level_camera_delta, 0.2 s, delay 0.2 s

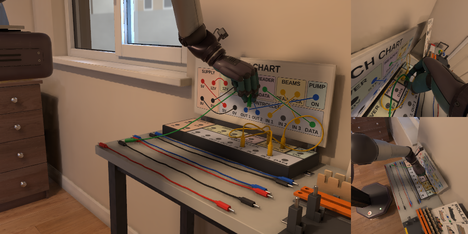R 206 174 904, 33 93 15, 74 -15 -66, 1, tips 15 35 124, 16 58 125, 7 45 66, -10 42 60, -22 41 54. Base. Camera 332, 0 25 97, 100 -1 0

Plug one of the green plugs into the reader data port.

R506523508522528485499t501506498i501495499m500500500r500500500l500500500
